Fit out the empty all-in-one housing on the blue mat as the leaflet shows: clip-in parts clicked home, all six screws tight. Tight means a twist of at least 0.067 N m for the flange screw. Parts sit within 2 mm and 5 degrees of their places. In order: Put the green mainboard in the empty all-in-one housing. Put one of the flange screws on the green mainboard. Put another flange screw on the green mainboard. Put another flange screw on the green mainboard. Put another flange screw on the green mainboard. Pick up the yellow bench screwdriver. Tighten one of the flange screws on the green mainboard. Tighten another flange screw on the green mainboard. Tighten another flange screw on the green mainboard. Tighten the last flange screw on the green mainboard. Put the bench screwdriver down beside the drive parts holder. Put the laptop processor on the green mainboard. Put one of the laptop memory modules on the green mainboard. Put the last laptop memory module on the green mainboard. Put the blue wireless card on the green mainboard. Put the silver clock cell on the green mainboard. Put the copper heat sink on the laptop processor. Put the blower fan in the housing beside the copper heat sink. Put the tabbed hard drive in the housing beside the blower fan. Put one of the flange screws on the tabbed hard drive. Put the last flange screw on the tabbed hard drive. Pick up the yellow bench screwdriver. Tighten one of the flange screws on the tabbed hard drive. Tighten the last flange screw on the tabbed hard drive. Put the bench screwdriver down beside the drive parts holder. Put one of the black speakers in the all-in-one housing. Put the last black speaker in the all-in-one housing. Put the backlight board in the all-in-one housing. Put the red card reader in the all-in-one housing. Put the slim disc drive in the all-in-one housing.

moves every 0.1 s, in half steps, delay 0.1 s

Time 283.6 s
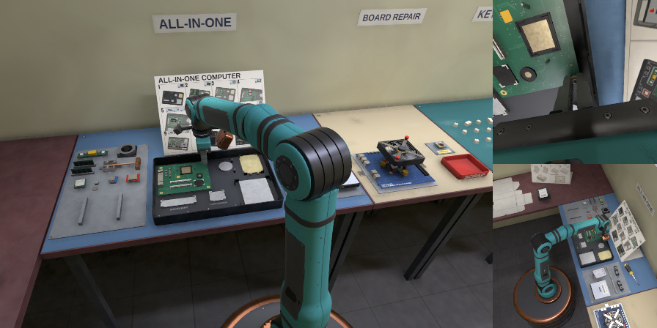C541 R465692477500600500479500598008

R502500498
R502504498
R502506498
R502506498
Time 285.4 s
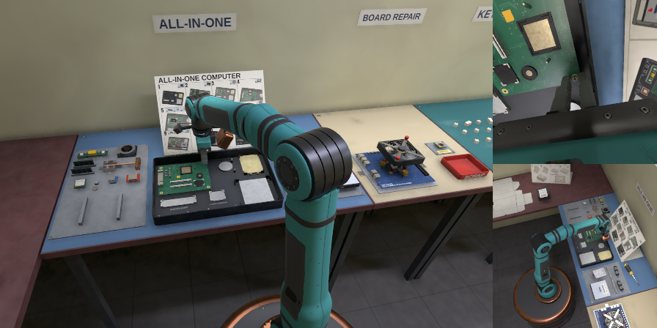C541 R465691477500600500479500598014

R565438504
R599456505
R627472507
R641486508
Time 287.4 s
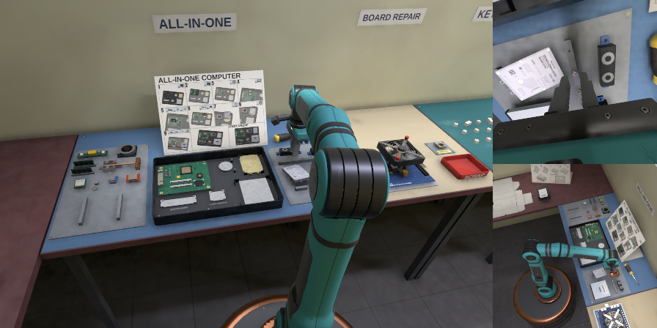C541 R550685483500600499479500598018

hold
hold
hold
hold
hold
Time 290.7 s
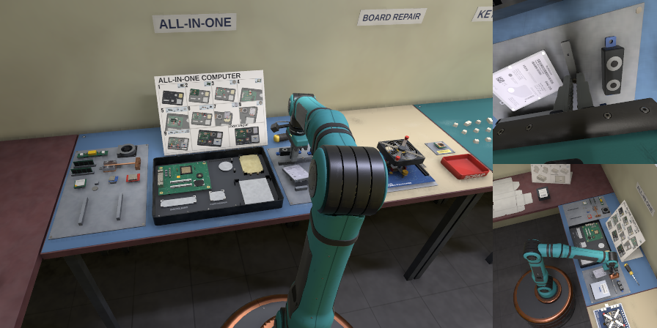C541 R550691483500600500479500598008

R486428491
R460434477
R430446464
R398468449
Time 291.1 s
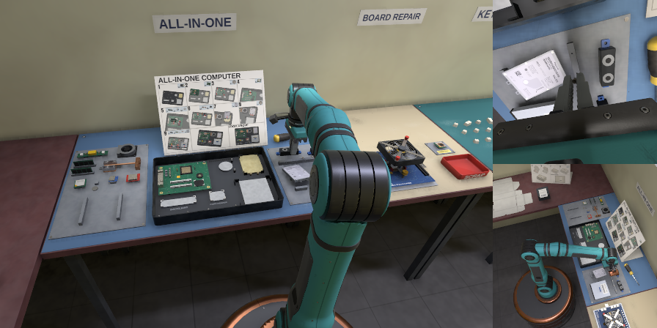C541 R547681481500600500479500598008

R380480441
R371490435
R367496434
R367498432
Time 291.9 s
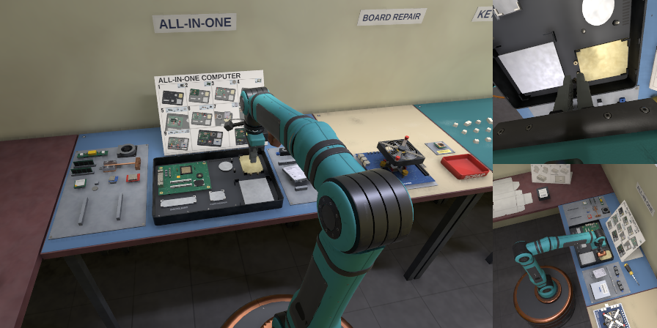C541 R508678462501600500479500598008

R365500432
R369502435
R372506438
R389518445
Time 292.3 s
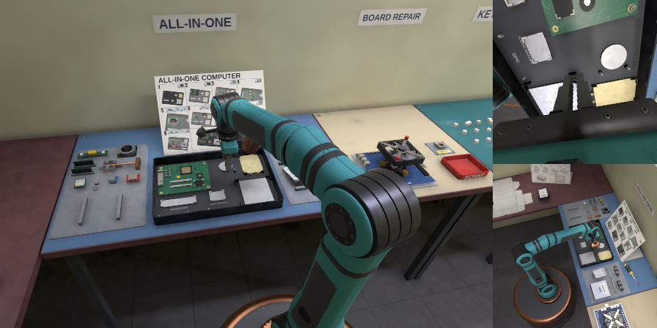C541 R487678452501600500479500598008

R408530453
R439546468
R465554480
R486552491
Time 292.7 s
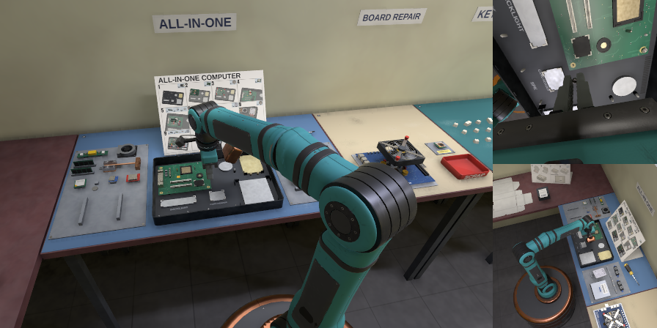C541 R473683445500600500479500598008

R497540495
R500522498
R500510498
hold
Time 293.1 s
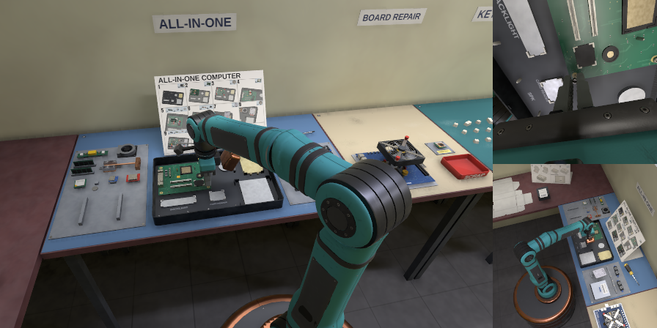C541 R472690445500600500479500598008

hold
hold
R502498498
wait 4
R502502498
R502504498
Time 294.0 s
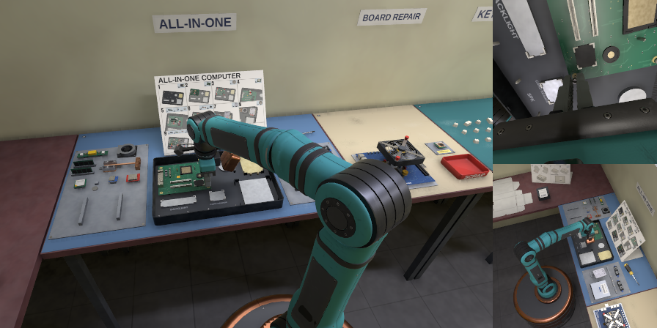C541 R472690445500600500479500598008

R502506498
R500506498
R500506498
R500506498
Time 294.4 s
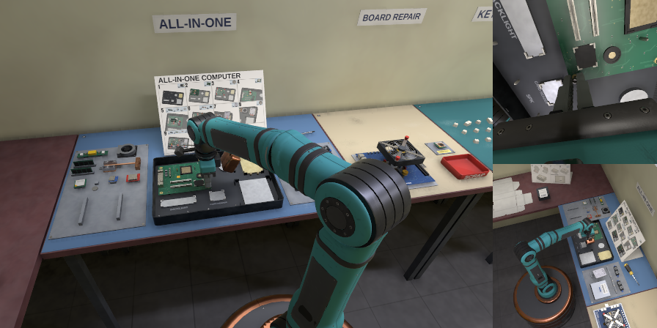C541 R472691445500600500479500598008

R502506500
R502508498
R502506498
R500506498
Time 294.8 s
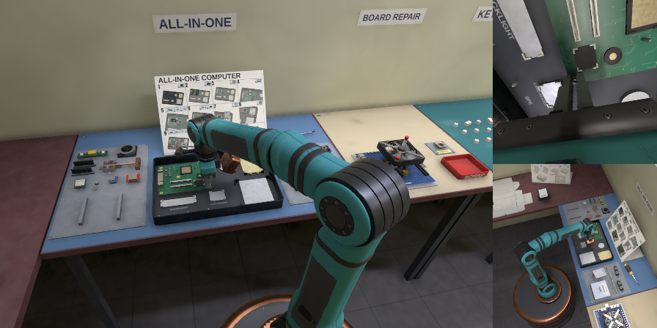C541 R472693445500600500479500598008

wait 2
R502498498
R502492498
R502490498
hold
R502496498
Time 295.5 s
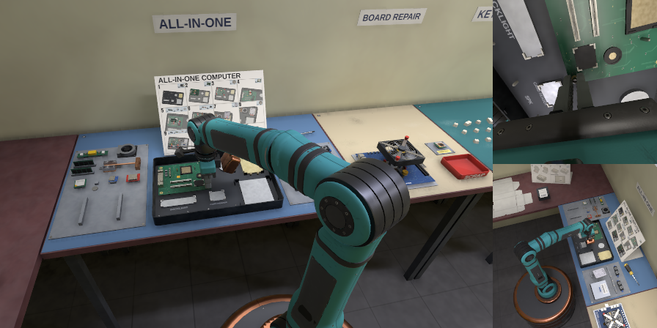C541 R472692445500600500479500598008

R500502498
R500504498
R500506498
R502506498
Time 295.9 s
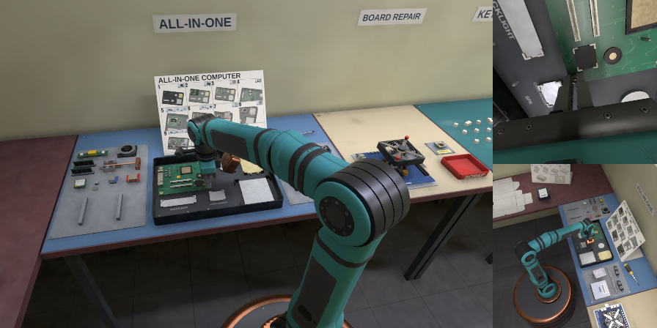C541 R472692445500600500479500598008

hold
hold
R500500498
hold
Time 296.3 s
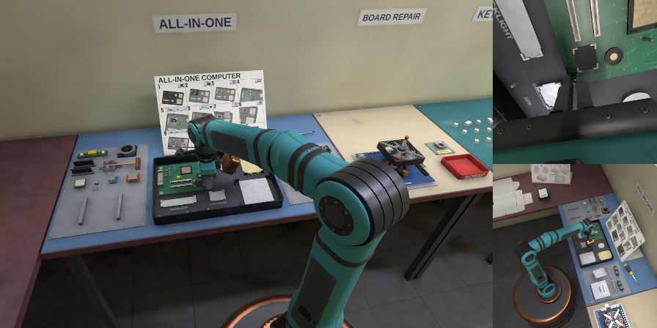C541 R472693445500600500479500598008

hold
R500498498500500500506
hold
hold
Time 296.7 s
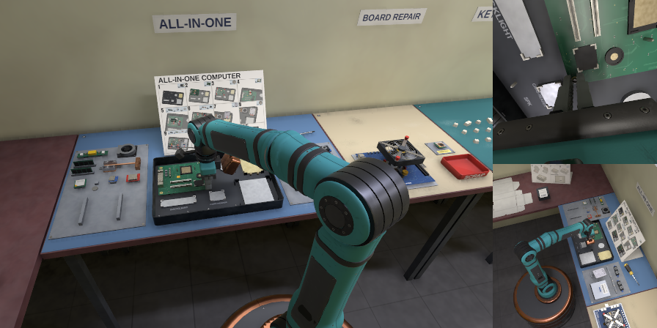C541 R472694445500600500479500598014

hold
R502494498
R502482498
R502464498
R506442501
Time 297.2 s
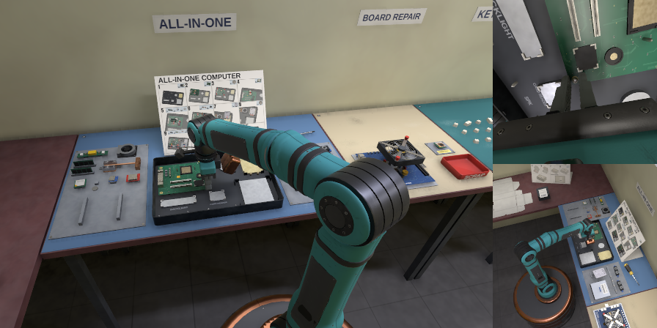C541 R472692445500600500479500598014

R515428505500500500504
R543432518
R575446533
R605466545
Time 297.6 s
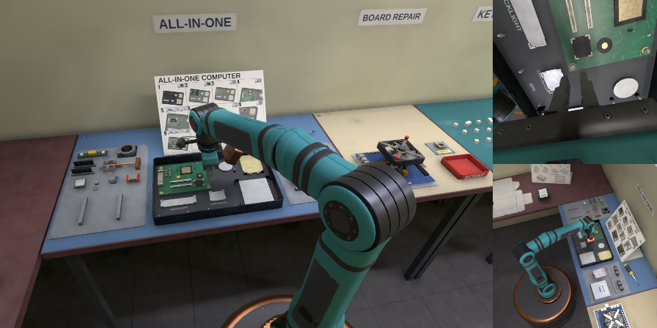C541 R475683446500600500479500598018

R623482553
R635490558
R638496561
R640498561
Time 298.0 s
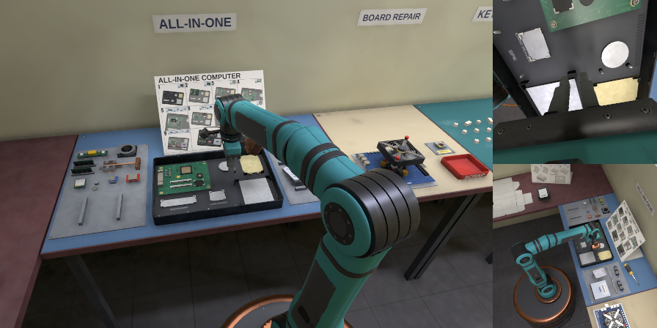C541 R494680455499600499479500598018

R640498561
R640498561
R640498561
R640500561
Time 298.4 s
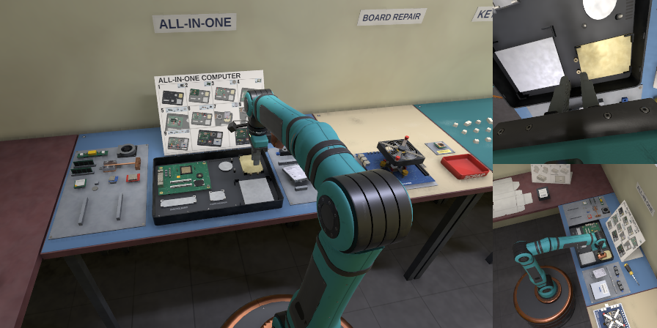C541 R515679465499600499479500598018

R640500561
R640500561
R638500561
R630504559
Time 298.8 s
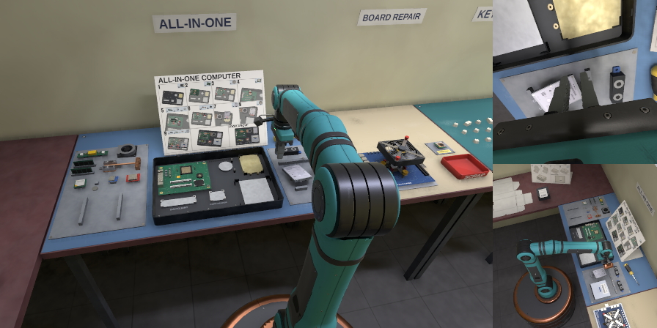C541 R537680475499600499479500598018

R618508552
R597516544
R577524533
R551528521
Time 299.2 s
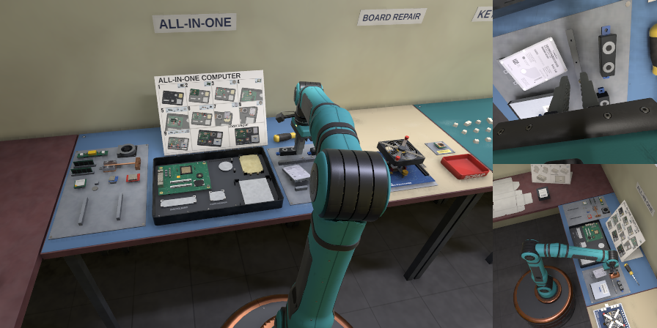C541 R555681483499600500479500598018

R528526510
R512518503
hold
hold
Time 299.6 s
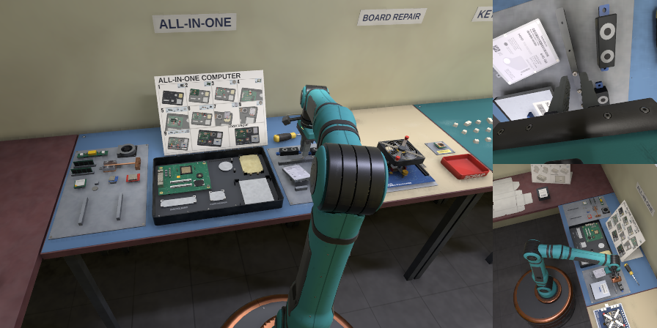C541 R560685485500600500479500598018

hold
hold
R500506500
R500512500
R500520498
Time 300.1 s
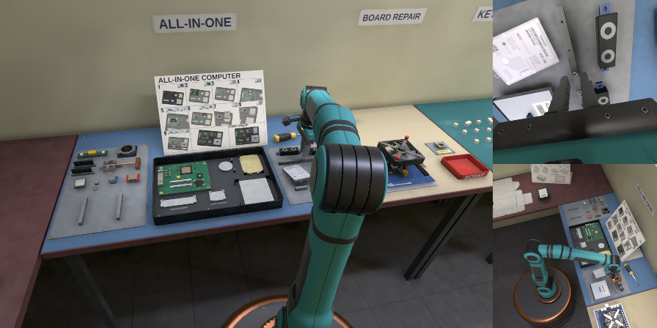C541 R560686485500600500479500598018

R500522498
R500522498
R500520498
R500514498
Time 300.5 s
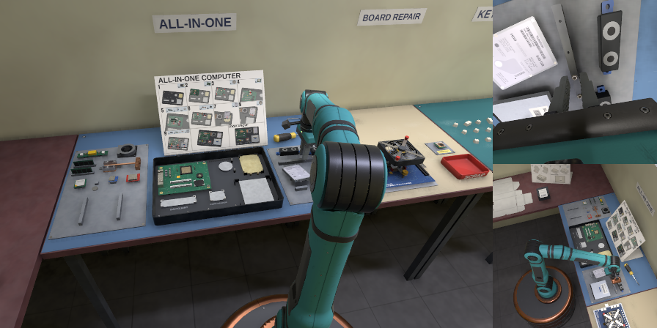C541 R560690485500600500479500598018

R498510498
hold
hold
hold
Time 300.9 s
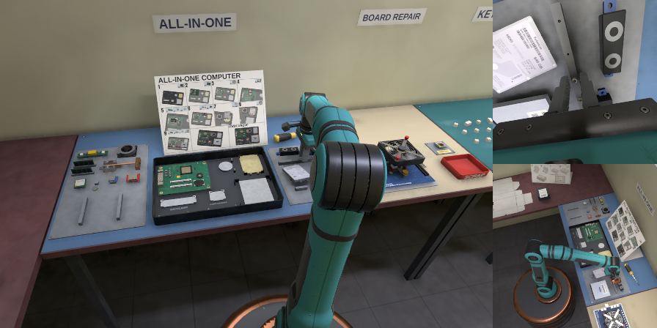C541 R560692485500600500479500598018

R500498498500500500496
hold
R500498498500500500496
R500498498500500500496
hold
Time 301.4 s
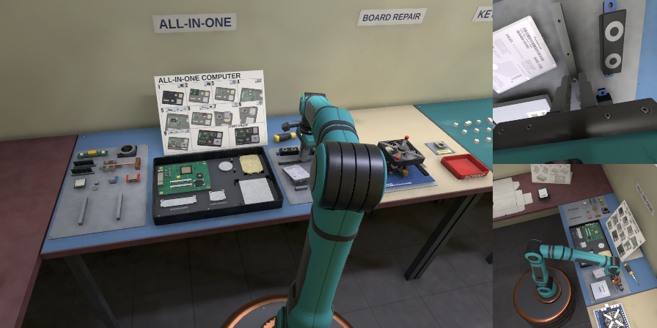C541 R560692485500600500479500598014

R500498498500500500497
hold
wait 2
R498496500502500500497
hold
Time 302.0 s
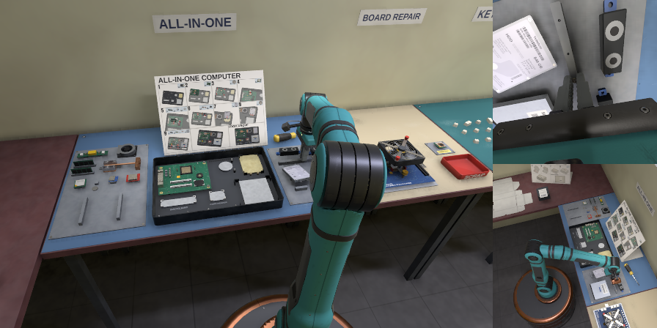C541 R560692485500600500479500598008

hold
R500498498500500500500
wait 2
R498482498
R498462498
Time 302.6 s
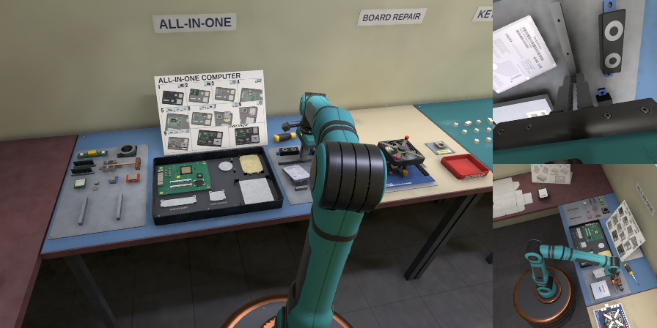C541 R560692485500600500479500598008

R495440497
R485428493
R455434482
R423448469
